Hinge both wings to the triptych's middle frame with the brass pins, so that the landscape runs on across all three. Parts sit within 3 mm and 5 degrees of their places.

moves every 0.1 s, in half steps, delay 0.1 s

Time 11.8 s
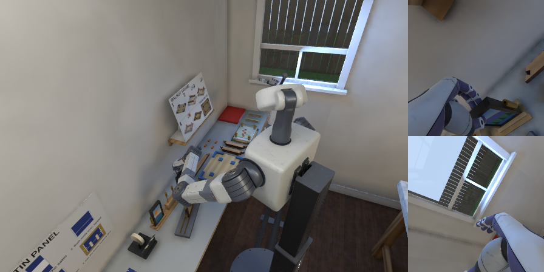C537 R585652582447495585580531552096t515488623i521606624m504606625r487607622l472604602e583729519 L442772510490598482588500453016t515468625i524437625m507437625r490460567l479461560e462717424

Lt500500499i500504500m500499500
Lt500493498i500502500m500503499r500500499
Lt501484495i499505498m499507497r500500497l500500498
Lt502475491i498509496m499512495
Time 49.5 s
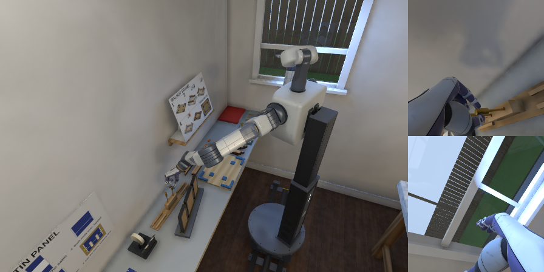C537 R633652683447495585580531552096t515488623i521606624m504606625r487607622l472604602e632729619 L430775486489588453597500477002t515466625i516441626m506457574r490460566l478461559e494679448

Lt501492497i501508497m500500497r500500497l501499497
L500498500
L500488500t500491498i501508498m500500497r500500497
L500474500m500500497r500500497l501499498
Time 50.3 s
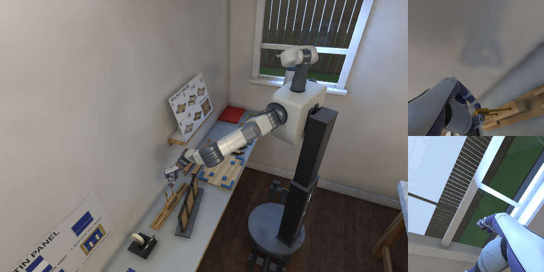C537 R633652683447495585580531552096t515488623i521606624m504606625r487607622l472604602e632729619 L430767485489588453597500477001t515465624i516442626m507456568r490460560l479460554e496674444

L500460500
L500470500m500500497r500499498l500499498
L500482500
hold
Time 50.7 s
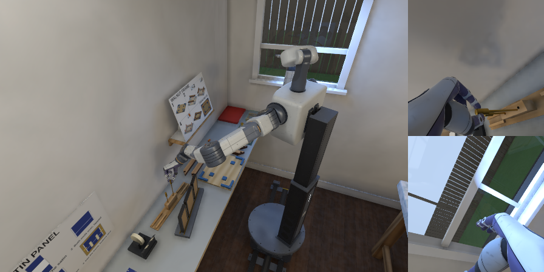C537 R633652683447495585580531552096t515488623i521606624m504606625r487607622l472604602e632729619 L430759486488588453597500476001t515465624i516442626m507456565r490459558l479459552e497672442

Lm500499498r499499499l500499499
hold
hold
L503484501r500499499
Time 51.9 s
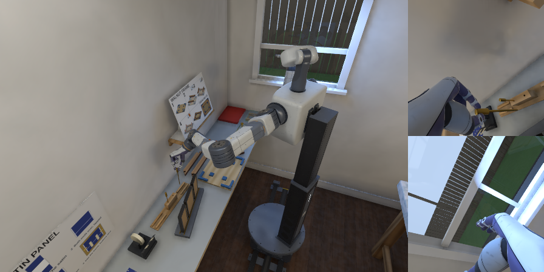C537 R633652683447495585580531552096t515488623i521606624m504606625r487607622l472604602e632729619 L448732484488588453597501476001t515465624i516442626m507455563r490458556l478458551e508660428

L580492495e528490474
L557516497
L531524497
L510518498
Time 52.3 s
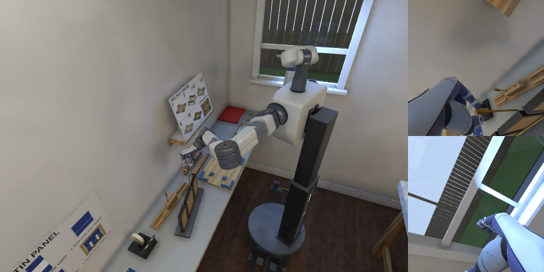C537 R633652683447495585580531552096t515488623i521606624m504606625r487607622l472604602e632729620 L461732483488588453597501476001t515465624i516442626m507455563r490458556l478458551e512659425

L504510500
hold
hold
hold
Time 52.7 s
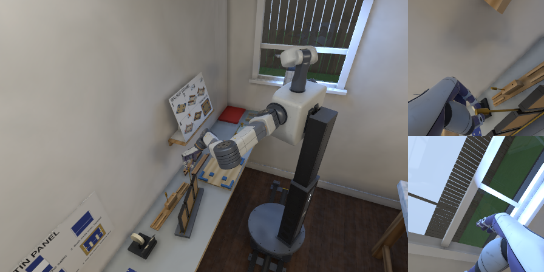C537 R633652683447495585580531552096t515488623i521606624m504606625r487607622l472604602e632729620 L461734483489588453597500476001t515465624i516442626m507455563r490458556l478458551e512659425

L498506501
L498516501
L498522501
L500520500
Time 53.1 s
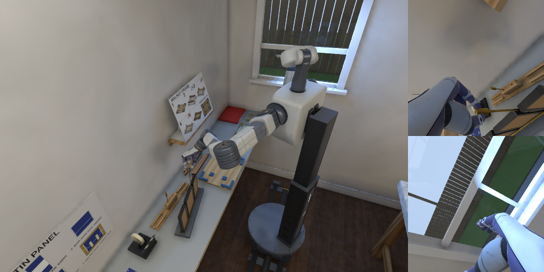C537 R632652683447495585580531552096t515488623i521606624m504606625r487607622l472604602e632729620 L461736483489588453597500477001t515465624i516442626m507455563r490458556l478458551e511659426

L500518500
L500514500
L500512500
L500510500
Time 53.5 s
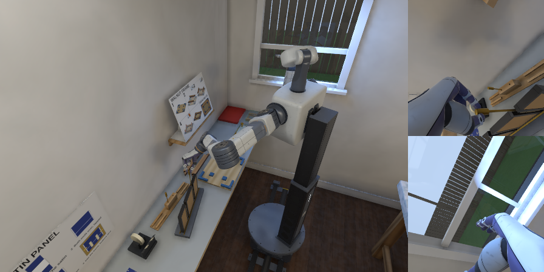C537 R633652683447495585580531552096t515488623i521606624m504606625r487607622l472604602e632729620 L461740483489588453597500476001t515465624i516442626m507455563r490458556l478458551e510660427

hold
hold
hold
L501510497
L502520495
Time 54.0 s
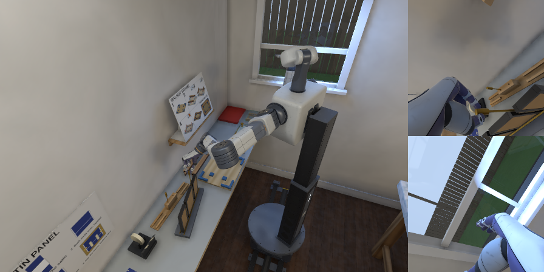C537 R633652683447495585580531552096t515488623i521606624m504606625r487607622l472604602e632729620 L461740483489588453597500477001t515465624i516442626m507455563r490458556l478458551e509660427

L502528495
L501530497
L500532500
L500534500
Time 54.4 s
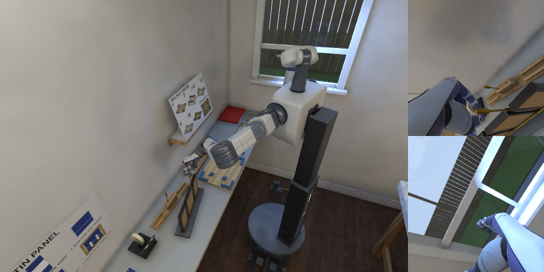C537 R632652683447495585580531552096t515488623i521606624m504606625r487607622l472604602e632729620 L461746482489588453597500476001t515465624i516442626m507455563r490458556l478458551e508662429

L502542499
L501548502
L500554500
L500556500
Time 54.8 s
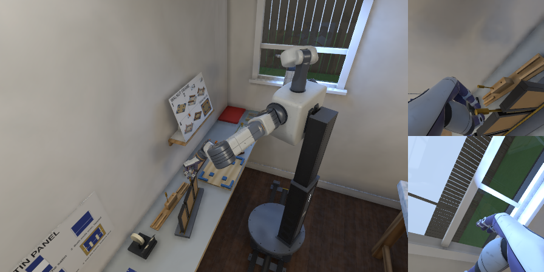C537 R633652683447495585580531552096t515488623i521606624m504606625r487607622l472604602e632729620 L461755482489588453597500477001t515465624i516442626m507455563r490458556l478458551e504665432

L500548500
L500538500
L500526500
L500518500
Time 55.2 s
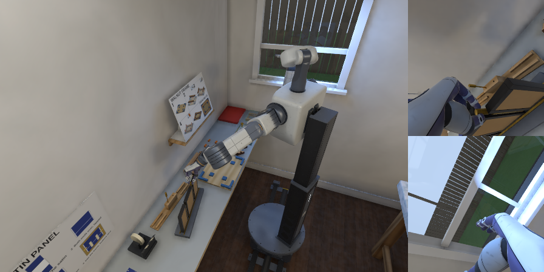C537 R632652683447495585580531552096t515488623i521606624m504606625r487607622l472604602e632729620 L461764482489588453597500477001t515465624i516442626m507455563r490458556l478458551e502669435

L501510502
Lt501494498i501506498
Lt500498499i500502499
Lt500501500i500499500
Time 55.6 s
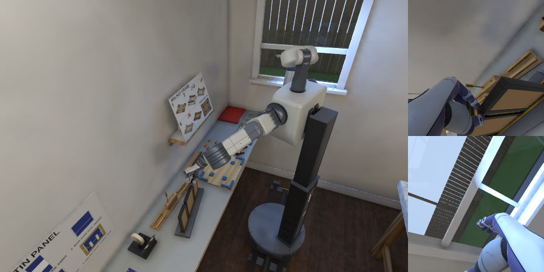C537 R633652683447495585580531552096t515488623i521606624m504606625r487607622l472604602e632729620 L461766482489588453597500477002t515466624i516442626m507455563r490458556l478458551e501669436

Lt500503500i499497500
Lt500505500i499495500
Lt500508500i499492500m500501505r500500503l500502504
Lt501505500m500501504r500501504l500501503
Li500497500m500501508r500500505l501502506
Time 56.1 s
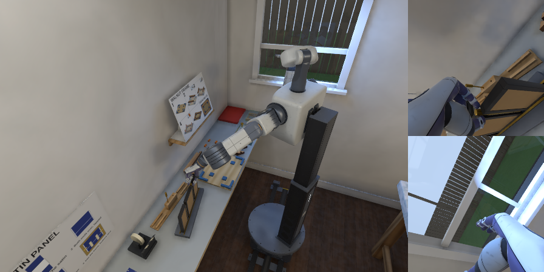C537 R633652683447495585580531552096t515488623i521606624m504606625r487607622l472604602e632729620 L461766482489588453597500477011t514472624i515435626m507456565r490458558l478459553e501669436

Lm500500504r500500504
Lm499499504r500500504l500500503
Lm499500502r500500502l500500502
Lm500500502r500500502l500500502
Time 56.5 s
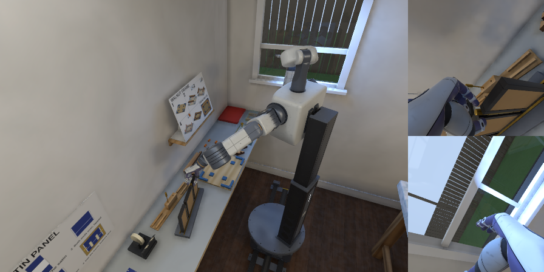C537 R633652683447495585580531552096t515488623i521606624m504606625r487607622l472604602e632729620 L461766482489588453597500477013t515473624i515433626m506456573r490458564l479461559e501669436

Lm500500502l501501502
Lm500500502r500501501
Lm500500502r500501501
hold
L500492500t500502500i500498500r500501501
L500476500
L486460497
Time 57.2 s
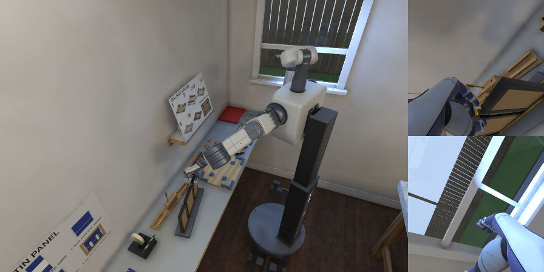C537 R632652683447495585580531552096t515488623i521606624m504606625r487607622l472604602e632729620 L461763482489588453597500476016t515475624i515432626m506456574r490460566l479461559e502668435

L462452491
L434462485
L411484481
L395506479
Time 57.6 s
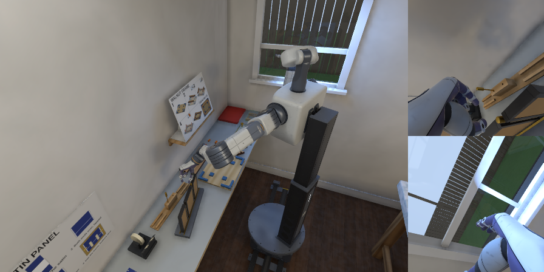C537 R633652683447495585580531552096t515488623i521606624m504606625r487607622l472604602e632729620 L449757480489588453597500477016t515475624i515432626m506456574r490460566l479461559e503666433

L394520477498500501500
L401532478
L415544481
L434546485e472524539
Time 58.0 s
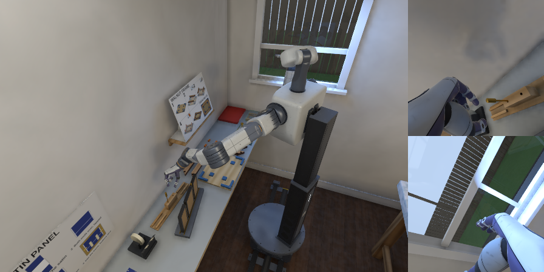C537 R632652683447495585580531552096t515488623i521606624m504606625r487607622l472604602e632729620 L427764475489587452597499477016t515475624i515432626m506456574r490460566l479461559e499671439

L455538490e480518531
L473522496
hold
L498502501
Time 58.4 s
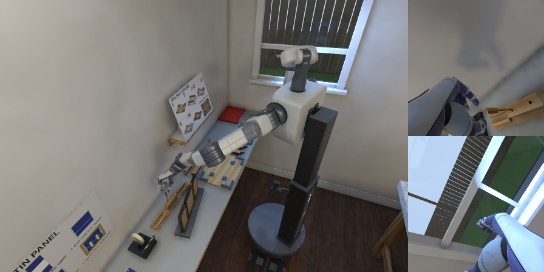C537 R632652683447495585580531552096t515488623i521606624m504606625r487607622l472604602e632729619 L423768474489587452597500477016t515475624i515432626m506456574r490460566l479461559e496674443

hold
hold
L500514500
L500526500t500496500i500504500
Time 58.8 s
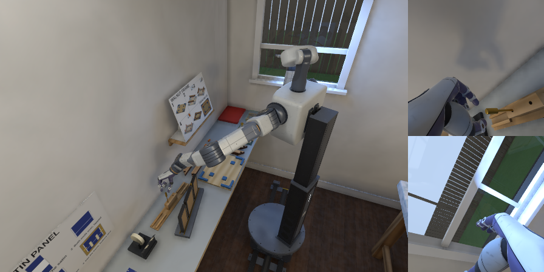C537 R633652683447495585580531552096t515488623i521606624m504606625r487607622l472604602e632729619 L423769474488587452597500477016t515475624i515432626m506456574r490460566l479461559e496674444

L500532500t500495499i500505499m500500499
L500530500t500496500i500504500m499500500
L500518500t500497500i500504499m499500500
Lt500500501i499500500m500500501
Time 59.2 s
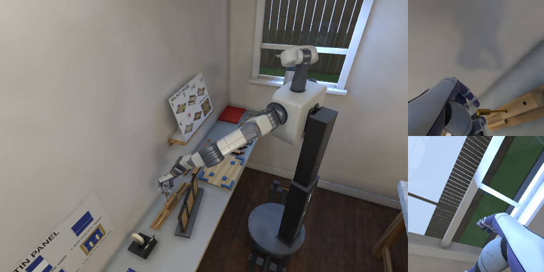C537 R632652683447495585580531552096t515488623i521606624m504606625r487607622l472604602e632729619 L423775474489587452597500477009t515471624i515436625m506457574r490460566l479461559e495677446

hold
Lt500496500i500504500
Lt500494500
hold
Lt500495500i501504500
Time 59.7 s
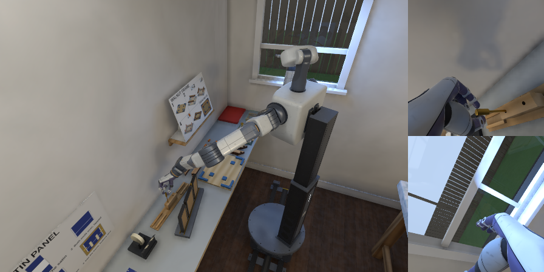C537 R633652683447495585580531552096t515488623i521606624m504606625r487607622l472604602e632729619 L423775474488587452597500477003t515467625i516440625m506456574r490460566l479461559e495677446

Lt500499500i501504501
Lt500497499i500502499
Lt501493497i501506497m500500498r500500498l500500499
Lt501490497i501507497m500500497r500500497l501500497
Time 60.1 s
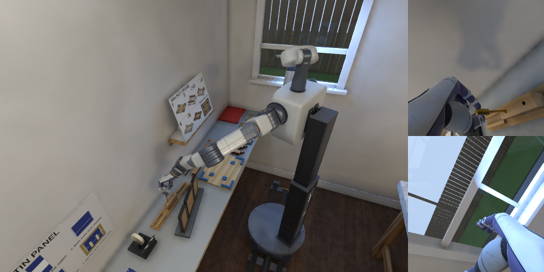C537 R633652683447495585580531552096t515488623i521606624m504606625r487607622l472604602e632729619 L423775474488587452597500477002t515466625i516441626m506456575r490460566l479461559e495677446

hold
L500488500i501508498m500500497r500500497l501499497
L500474500m500500497r500500497l501500497
L500460500m500500497
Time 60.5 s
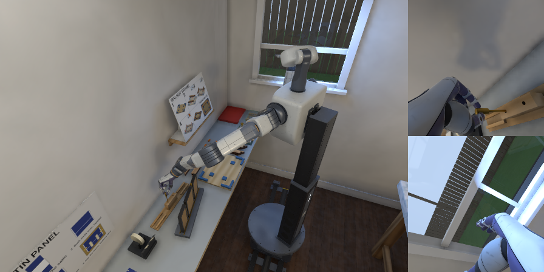C537 R632652683447495585580531552096t515488623i521606624m504606625r487607622l472604602e632729619 L423773474488587452597500477000t516464624i516441625m506456571r490460562l479461556e495676445

L500454500i501508497m500500497r500500497l500500498
L500450500
L500452500m500500497r500499497l500499498
L500460500
